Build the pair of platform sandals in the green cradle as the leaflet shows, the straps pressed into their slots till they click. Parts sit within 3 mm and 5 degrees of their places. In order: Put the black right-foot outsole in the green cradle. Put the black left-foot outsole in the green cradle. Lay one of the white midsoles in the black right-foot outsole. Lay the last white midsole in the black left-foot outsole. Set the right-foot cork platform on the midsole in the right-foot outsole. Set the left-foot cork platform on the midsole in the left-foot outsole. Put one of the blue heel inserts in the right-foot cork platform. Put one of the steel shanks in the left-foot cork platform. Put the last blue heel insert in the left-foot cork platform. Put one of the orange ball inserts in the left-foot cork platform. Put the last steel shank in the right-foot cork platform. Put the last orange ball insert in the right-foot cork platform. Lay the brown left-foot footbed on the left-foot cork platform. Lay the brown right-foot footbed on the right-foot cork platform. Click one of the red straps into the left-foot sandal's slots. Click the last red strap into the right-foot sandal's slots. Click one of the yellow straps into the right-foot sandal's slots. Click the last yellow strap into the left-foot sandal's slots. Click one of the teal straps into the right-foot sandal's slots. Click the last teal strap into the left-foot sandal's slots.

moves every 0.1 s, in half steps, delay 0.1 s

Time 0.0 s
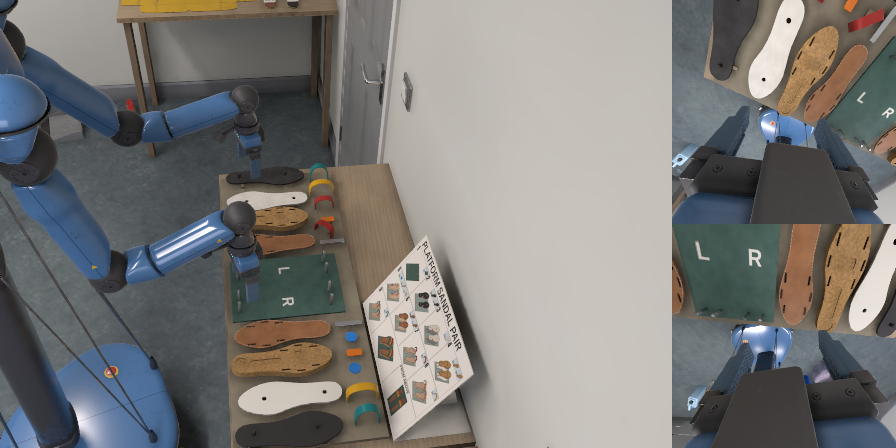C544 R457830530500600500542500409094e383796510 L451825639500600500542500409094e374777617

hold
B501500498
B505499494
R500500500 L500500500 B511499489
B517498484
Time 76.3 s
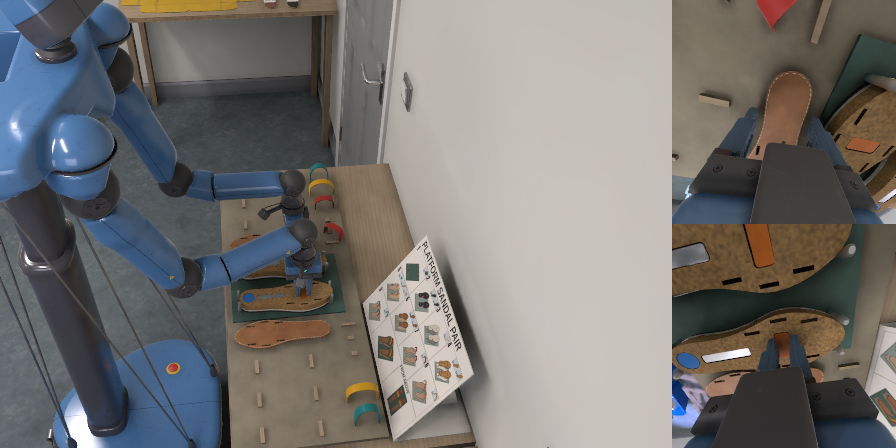C544 R492867555500600500599500513018e422810518 L483874609500600500520500402074e403813608

hold
hold
L500500500500500500460
L498500500500500500460
L498498500500500500460
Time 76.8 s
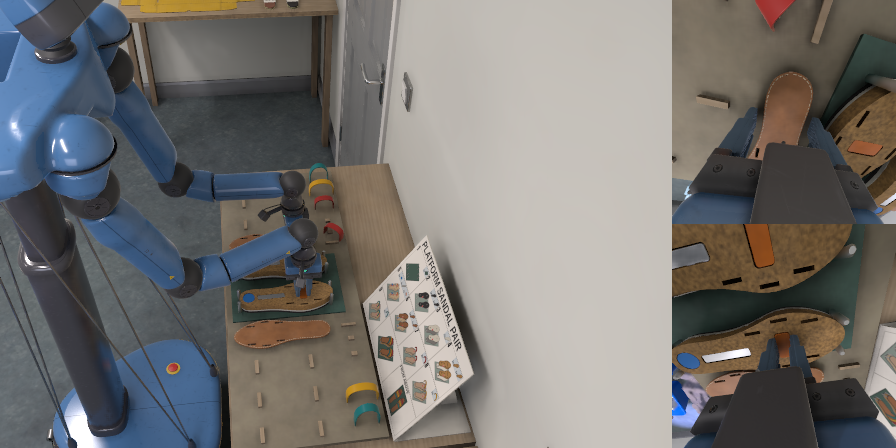C544 R492867555500600500599500513018e422810518 L483874609500600500520500402074e403813608

L500498500500500500460
L500500500500500500460
L500500500500500500490
L500500500500500500490
L500498500500500500490
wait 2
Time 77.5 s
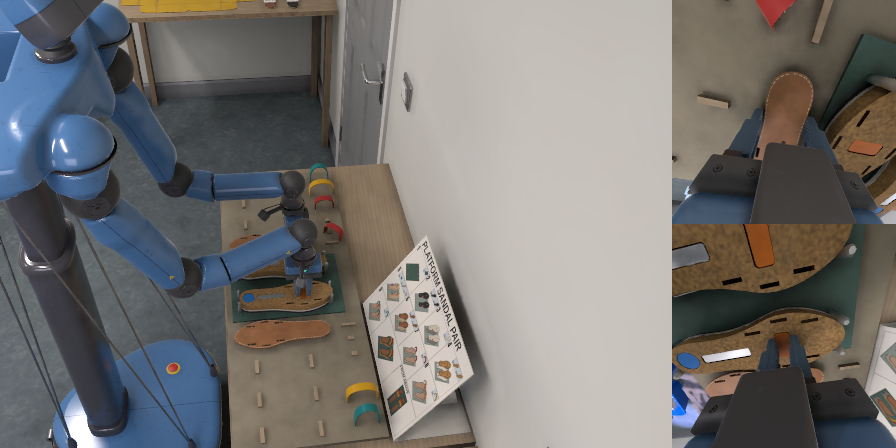C544 R492867555500600500599500513018e422810518 L483874609500600500520500402059e403813608

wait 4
R500500500500500500511 L500484498
R500498500 L500468498500504500500
L494452493500522500500
L489444486500544500500
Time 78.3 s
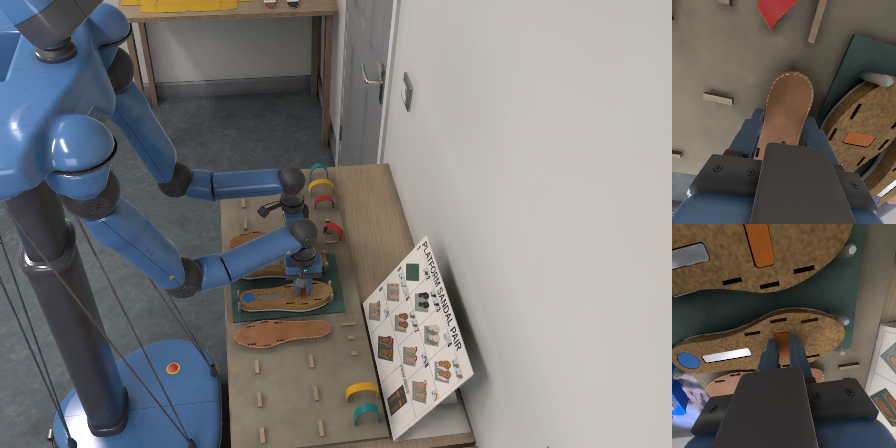C544 R492867555500600500599500513018e422810518 L483869609500600500517500401059e403813608

L483452479500564500500
L480468473500578502500
R500490500 L480484471500586502500
R499484496500506500540 L480492471500588500500
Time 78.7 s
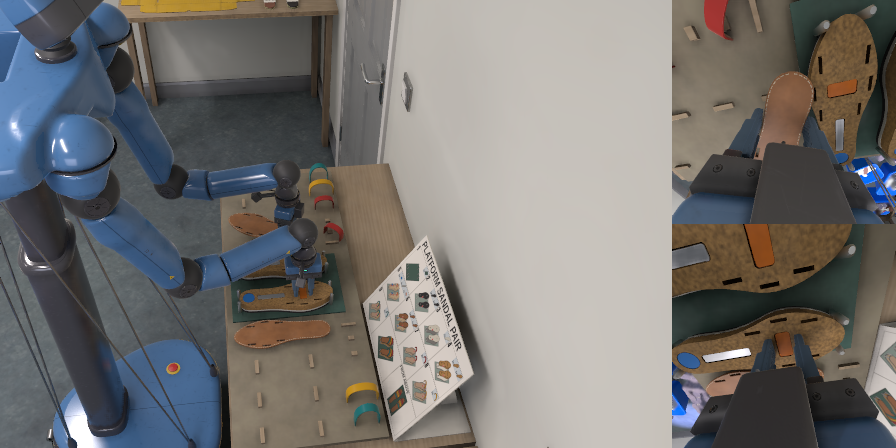C544 R492866555500600500599500513029e422810518 L479860604500600500466500406059e401813607

R501484485500524500540 L478494472500588500500
R501488473500546500530 L478496470500588500500
R502492461500570500500 L480496469500586500500
R504498450500590500500 L480496471500586500500
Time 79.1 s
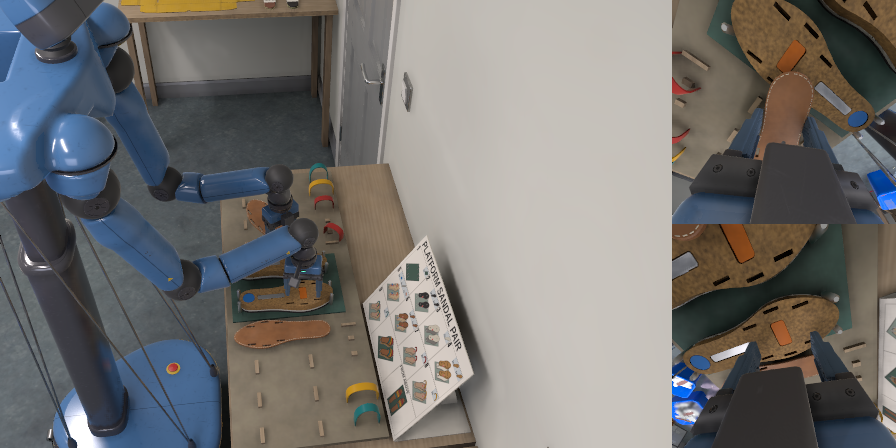C544 R492863551500600500599500488074e421810516 L475860598500600500414500448059e397814606

R505502444500598500500 L478496472500588500500
R505502444500598500500 L478496472500588502500
R503500446500598500500 L480496471500588500500
R503500446500596500500 L478496472500588500500
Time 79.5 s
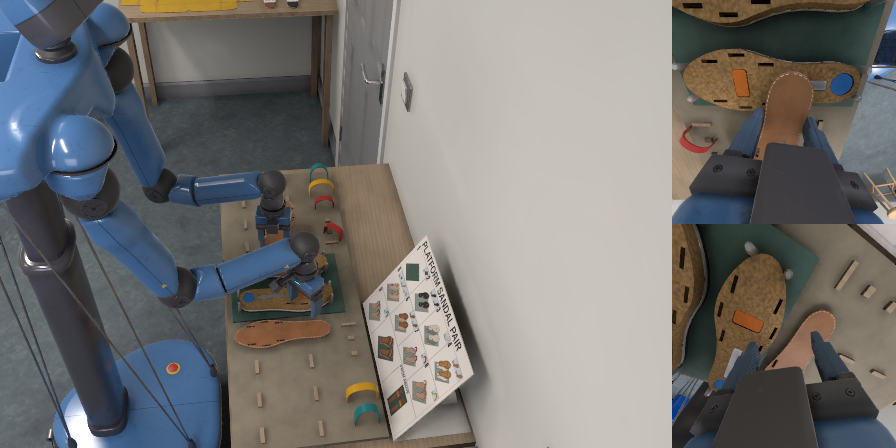C544 R494863539500600500565500424074e419811512 L470859591500600500401500513059e393815605

R503500453500584500500 L478496472500588500500
R503502463500568500500 L480496471500588500500
R502508477500542500500 L480496471500586500500
R500512490500520500500 L478496472500584500500
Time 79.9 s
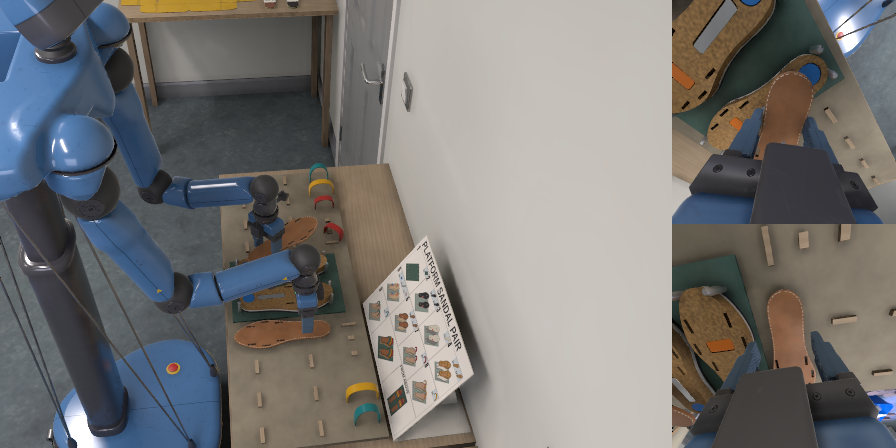C544 R494864529500600501513501401074e417812508 L466858585500600500430500572059e390816604

R499508496 L481504475500578500500
L486514480500564500500
L491520487500538500500
L495520495500516500500
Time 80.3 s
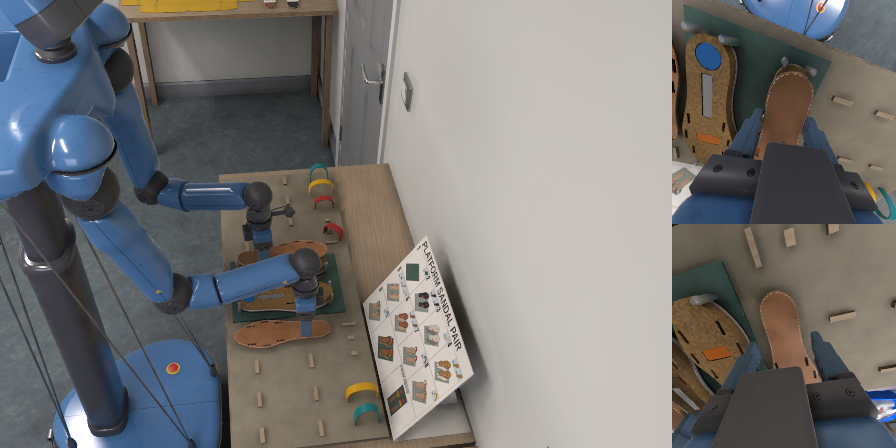C544 R494865529500600501508501400074e417813508 L462860580500600500476500597059e388816604

L498512500
hold
hold
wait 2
R500508500 L500504500500500498500
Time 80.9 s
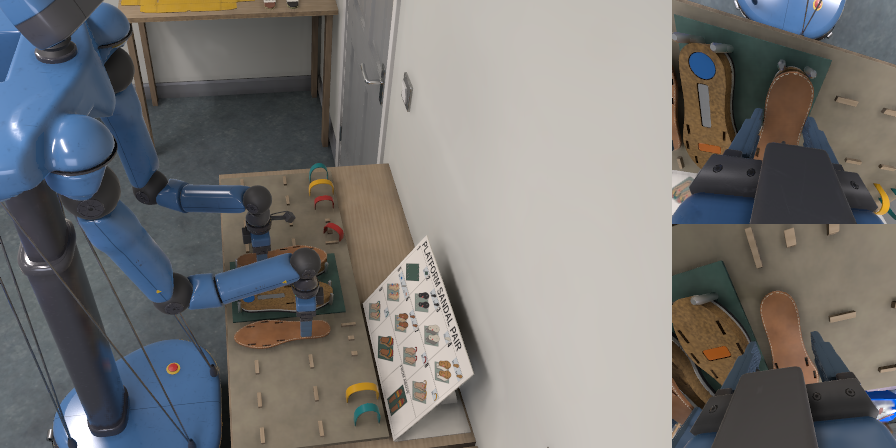C544 R494865529500600501508501400074e417813508 L462862580500600500480500598059e387816604

R500518500498500500500 L500512500
R500530500 L500516500
R500538500 L500514500
R500532500 L500512500
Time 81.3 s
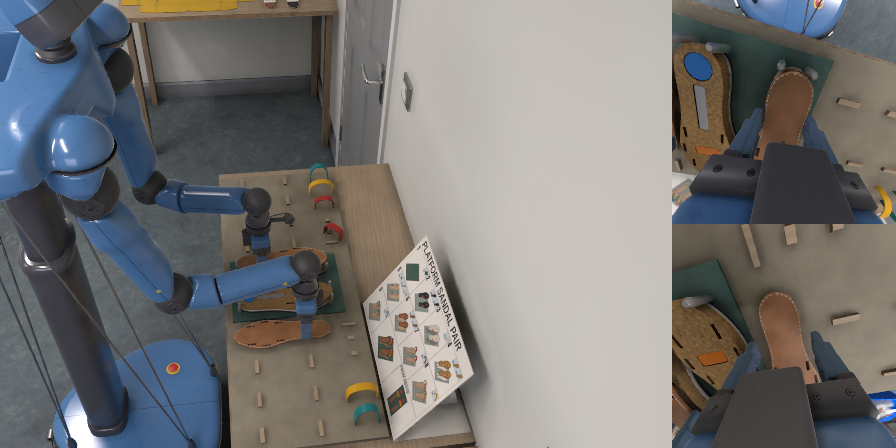C544 R494869529500600500508500400074e417812508 L462865580500600500480500598059e386816604

R500518500 L500510500
R500506500
hold
hold
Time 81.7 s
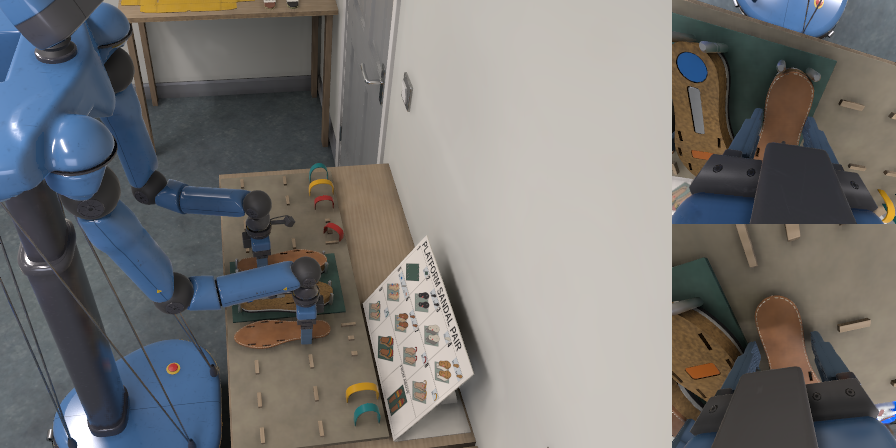C544 R495874529500600500508500400074e417812508 L462866580500600500480500598059e386816604

R500500500500500500460
R500500500500500500460
R500500500500500500460
hold
R500500500500500500460
R500498500500500500460
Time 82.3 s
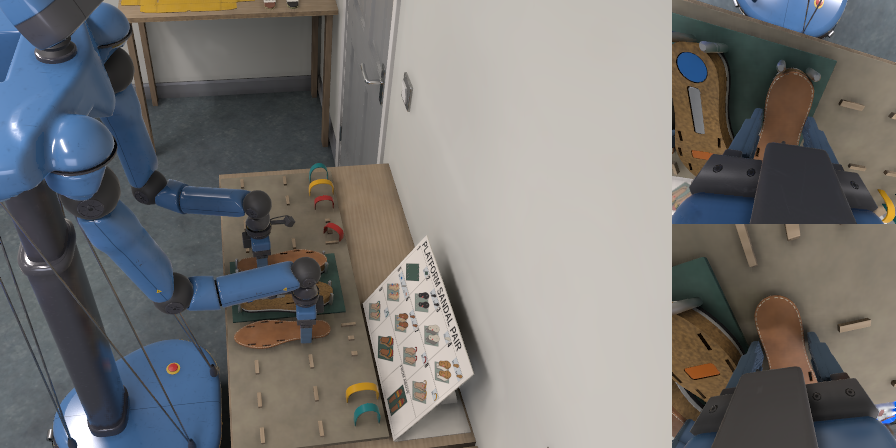C544 R494874529500600500508500400060e417812508 L462866580500600500480500598059e386816604

R500498500500500500490
R500500500500500500490
R500500500500500502490
hold
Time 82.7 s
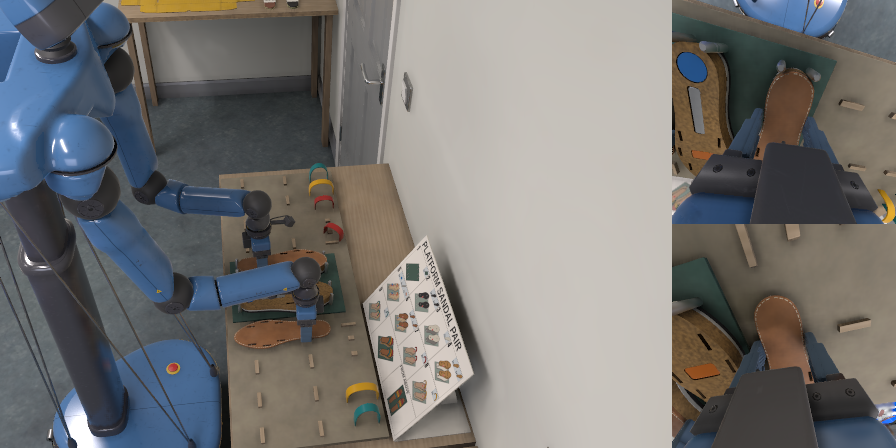C544 R494874529500600500508500400059e417812508 L462866580500600500480500598059e386816604

hold
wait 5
R498484500 L500500500500500500515
R496468503500494500500
R491460508500472500500
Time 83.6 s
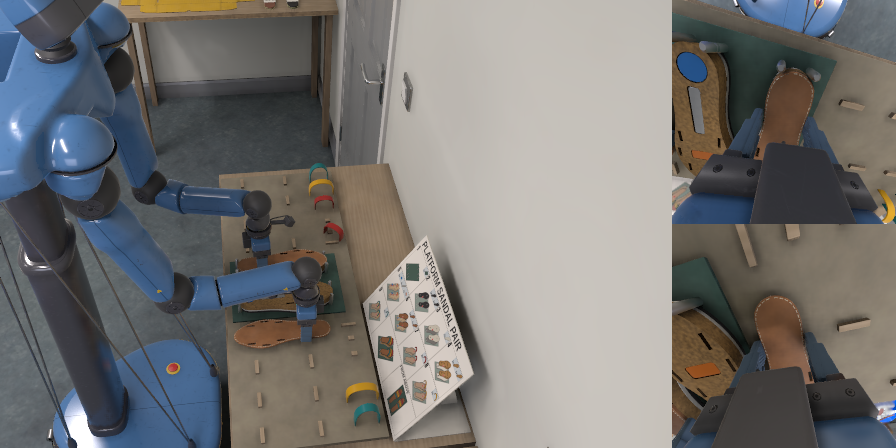C544 R494873529500600500508500400059e417812508 L462866580500600500480500598059e386816604

R484458511500450500500 L500498500
R477468517500432500500 L500490500
R473480520500420500500 L500478502500498500466
R474490522500416500500 L510460510500484500500
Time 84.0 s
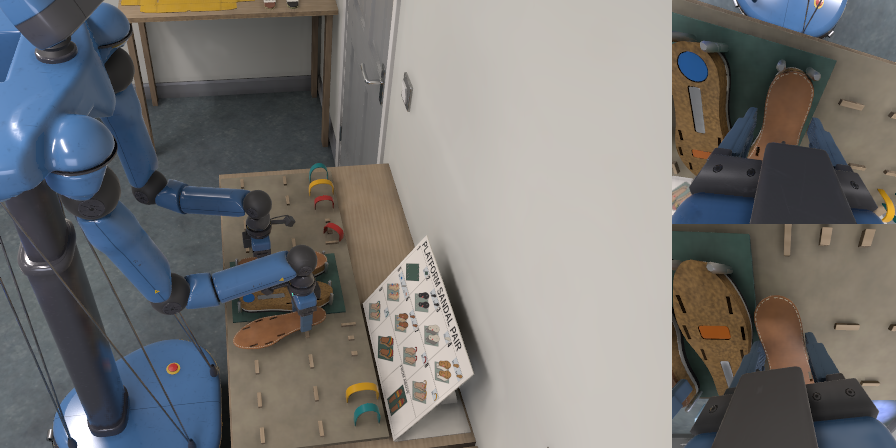C544 R491865531500600500542500409059e415813508 L462866580500600500480500598074e386816604

R474494522500414502500 L526448519500466500500
R474496522500414502500 L548456535500440500500
R474496522500414500500 L567472550500416500500
R472498522500414500500 L575490556500404500500
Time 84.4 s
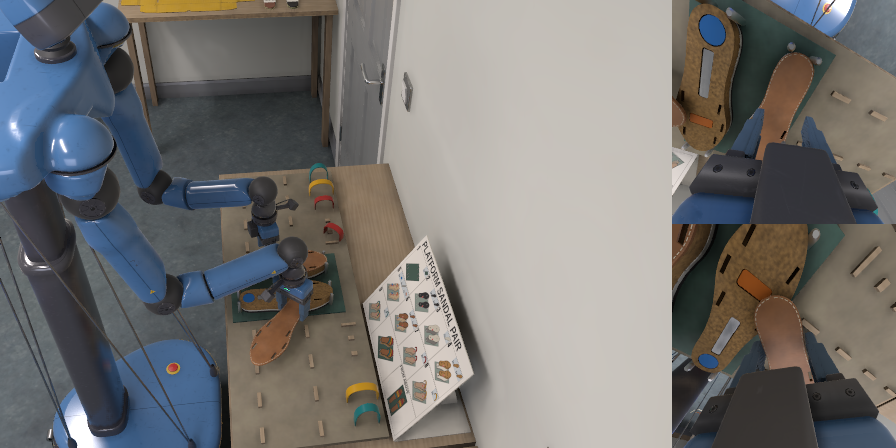C544 R485863536500600500588500453059e411814509 L468856584501600500455500589048e392815603

R474496522500416500500 L577502558500400500500
R471496520500416500500 L577508560500398500500
R471494520500414500500 L577508560500398500500
R472494522500414500500 L577508558500400500500
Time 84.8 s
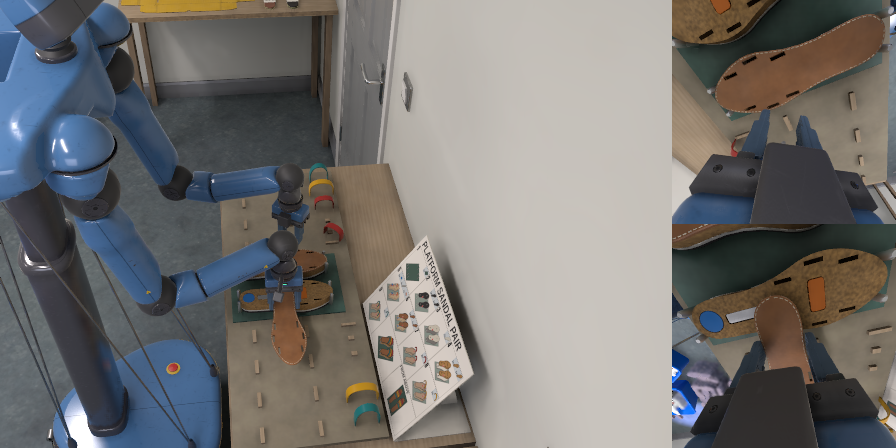C544 R479863540500600500599500516059e407815508 L485856597500600500406500534040e406812605

R474496522498414500500 L579508558502400500500
R473498520498414500500 L579508558502400500500
R473496520500414500500 L577506556500402498500
R472494522500414500500 L567506550500412498500
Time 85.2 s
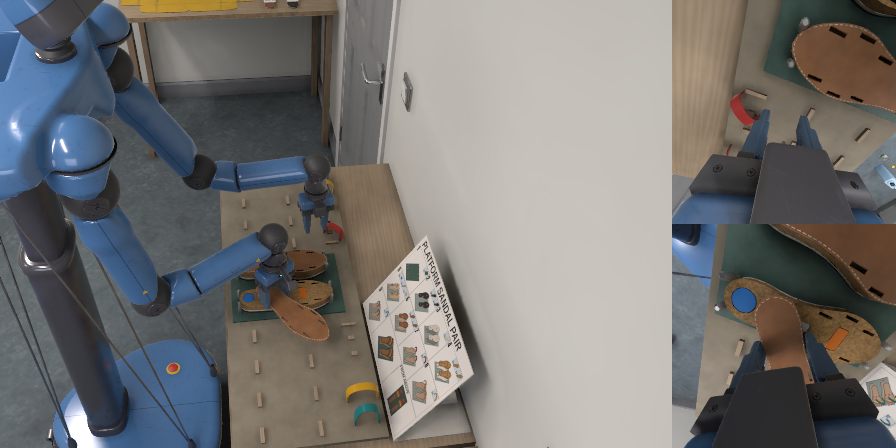C544 R473862545500600499568500574059e404816508 L502858610499600500409499459040e422804608

R472494522500416502500 L553506540502428498500
R475496517500424502500 L532510526502456498500
R480498514500438500500 L515512511500480500500
R487504509502462500500 L504508501500494500500
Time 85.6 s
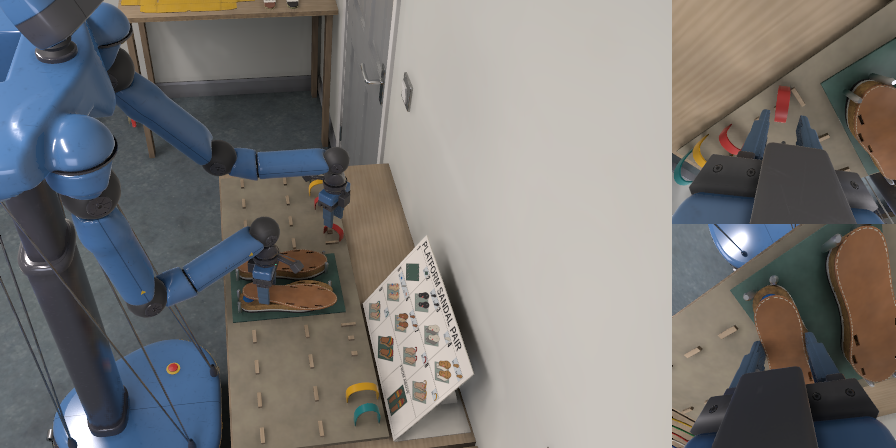C544 R468861550499600499511501599059e401816508 L514860619500600500442500418040e434795612

R495510505502482500500
R498508500
hold
hold
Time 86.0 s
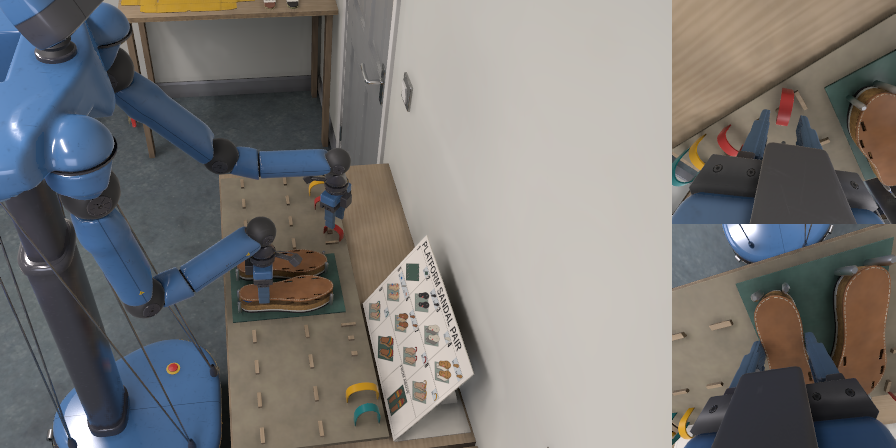C544 R466862551500600500493500600059e400816508 L514861619500600500444500417040e435795613

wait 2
R500504500500498498500 L498506500
R500510500 L498516500
R498514500 L500528500
R498514500 L500534500
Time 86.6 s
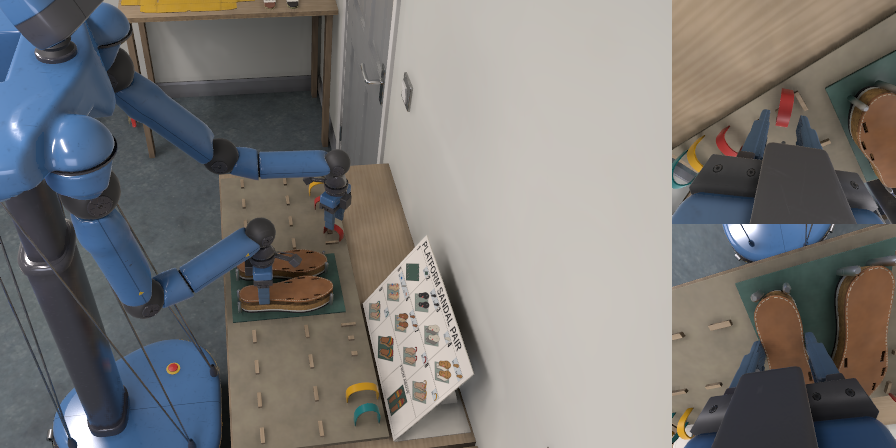C544 R466864551500600500492500600059e400816507 L514863619500600500444500417040e435795613

R500512500 L500528500
R500510500 L500518500
hold
hold
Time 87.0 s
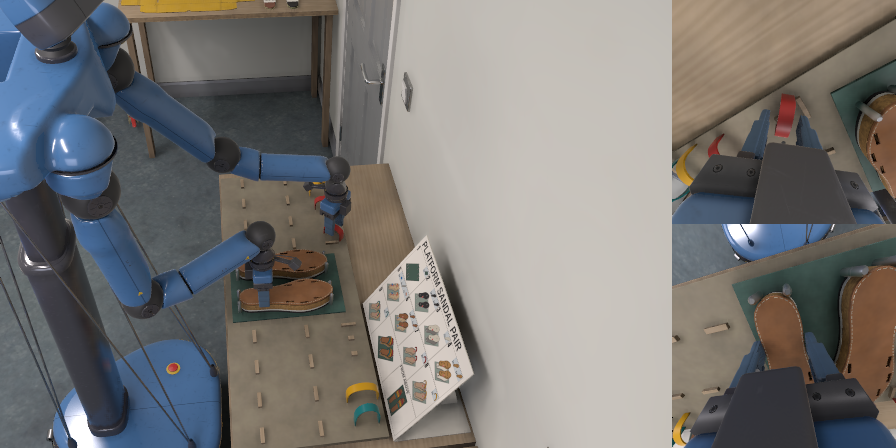C544 R466866551500600500492500600059e399816507 L514869619500600500444500417040e436793613

hold
L498500500500500500460
hold
L500500500
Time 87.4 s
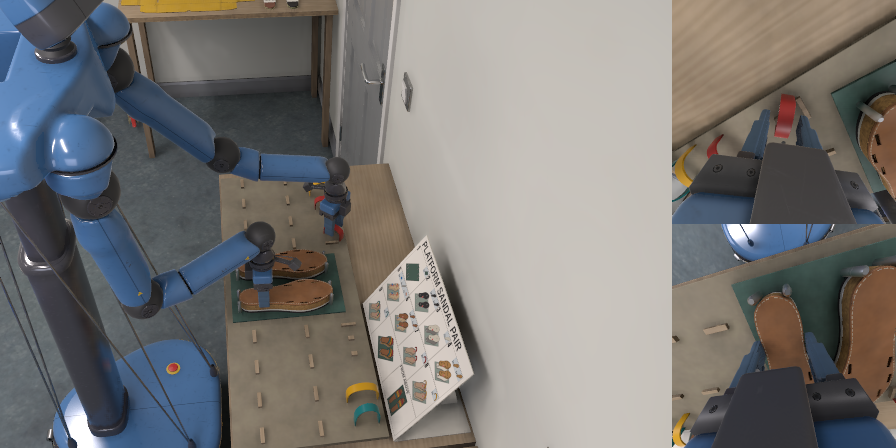C544 R466867551500600500492500600059e399816507 L514869619500600500444500417037e436794613

hold
hold
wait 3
R500500500500500500515 L500486498
L500472498
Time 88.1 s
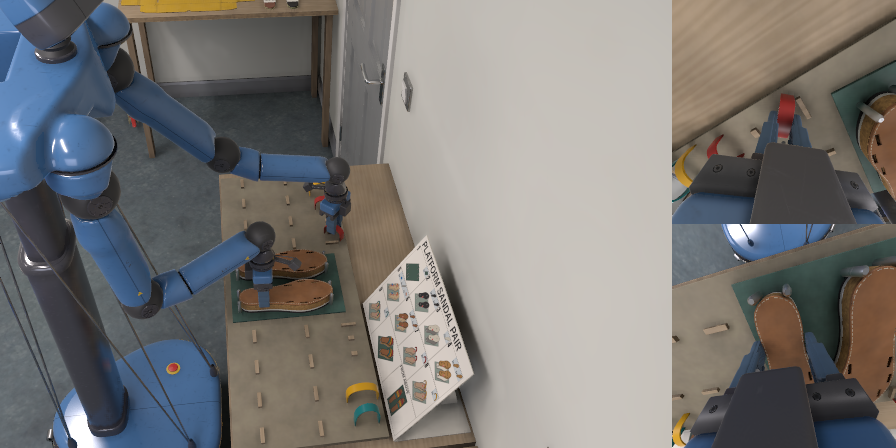C544 R466867551500600500492500600059e399816507 L514869619500600500444500417019e436794613

L495460495500506500500
R500498500 L485454489500516500500
R500490500 L467462468500538500500
R502476498500502500466 L449474447500558502500
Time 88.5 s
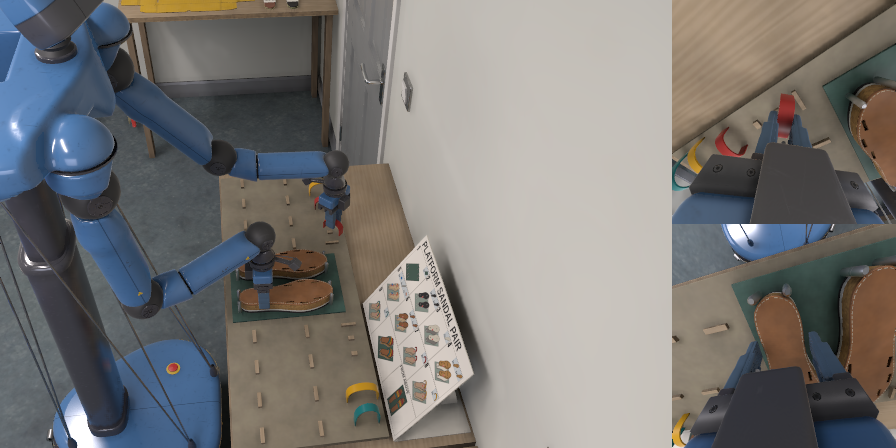C544 R466867551500600500492500600074e399816507 L513861618501600500440500420019e433796612

R510456488500514500500 L441484430500572502500
R521440473500532500500 L443488422498576502500
R543446451500560500500 L454490413498570502500
R564460432498584500500 L470492410498556502500
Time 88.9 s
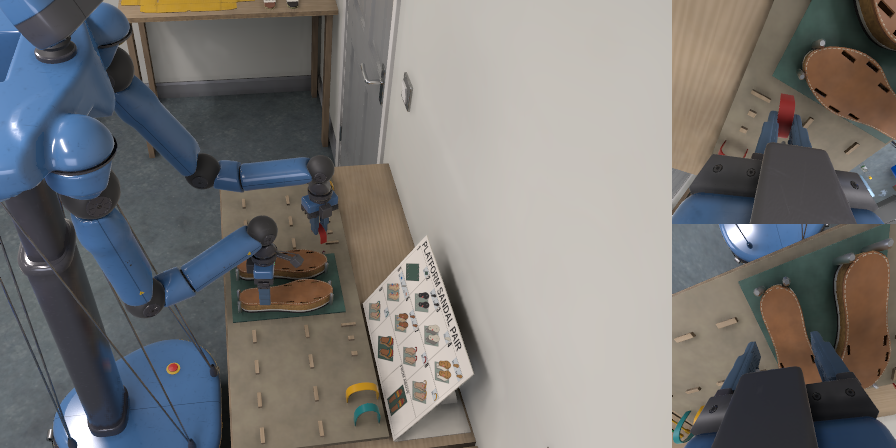C544 R468858548500600500504500600073e401816508 L501857604500600500409500459019e422804606

R572476422498596502500 L486494419500532502500
R575488418500600500500 L497498435500512502500
R575494416500602500500 L502504461
R573496418498602500500 L501508484
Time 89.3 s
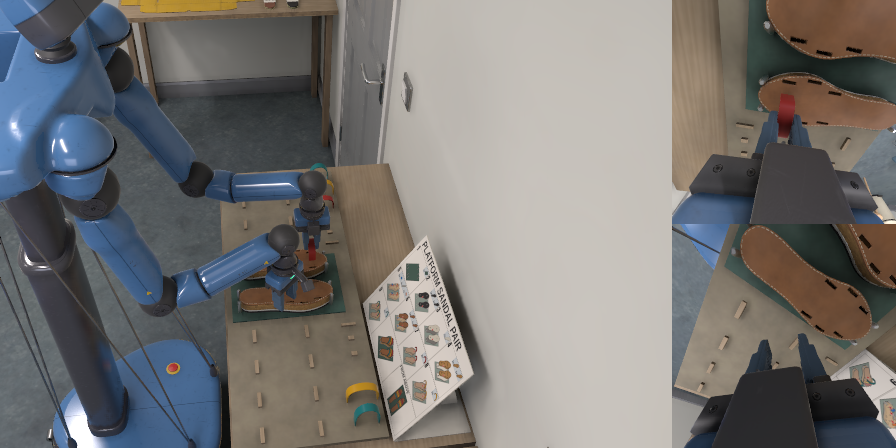C544 R483852532500600500567500574040e410814508 L497855587499600501401499486019e419805600

R575496418498602500500 L499506496
R575494418498602498500 L500502500
R573494418498602498500
R575496418500604498500
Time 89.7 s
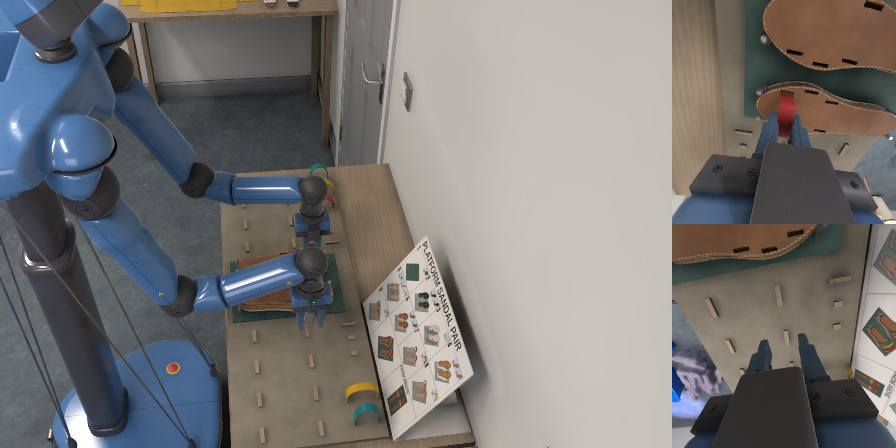C544 R500851514499600500600501506040e423811505 L497857585499600500401499485019e420805599

R575496418500602498500
R575496418500602500500
R575498418500602500500
R572504420498600498500
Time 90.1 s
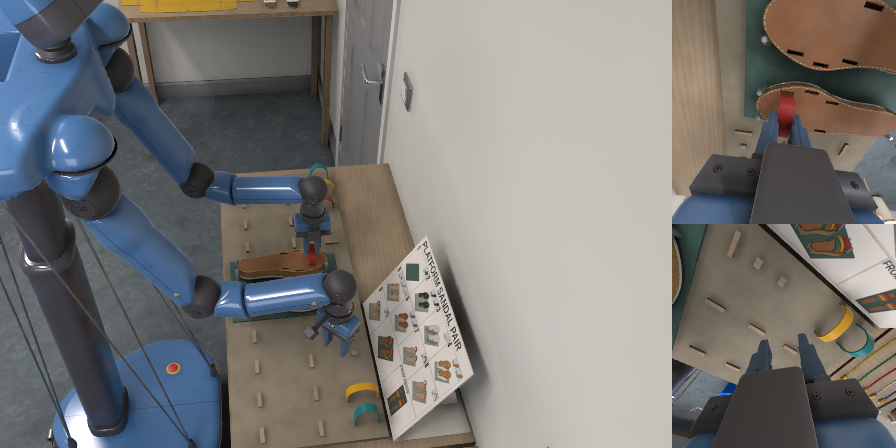C544 R516850495499600501574501433040e438803499 L497857585499600500401499485019e420805599

R560520433498584498500
R547534448500564498500
R527536472500536498500
R508528490500514498500
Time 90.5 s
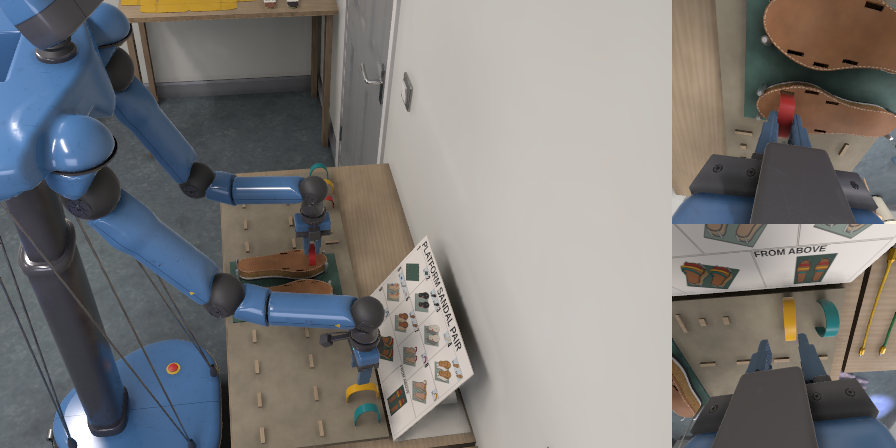C544 R529854480499600500520500402040e451793492 L497857585499600500401499485019e420805599

R500516502
R498504502
hold
hold
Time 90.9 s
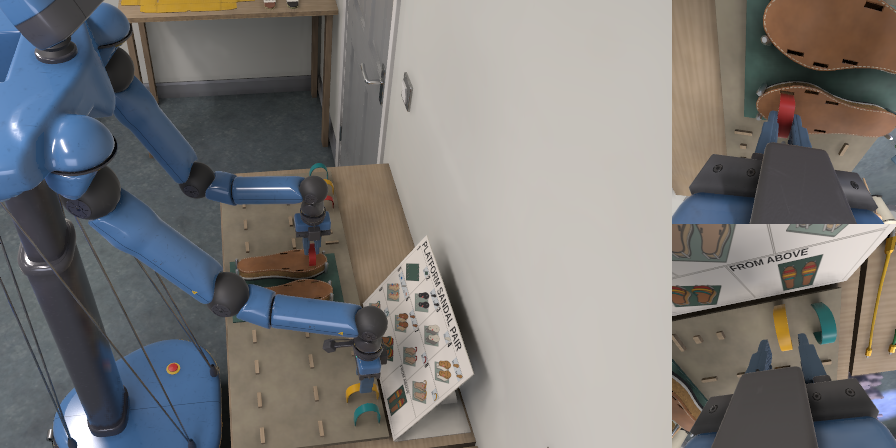C544 R531858479500600500514500401040e452792491 L497857585499600500401499485019e420805599

hold
L502504498498500502500
L502506498
L502510500
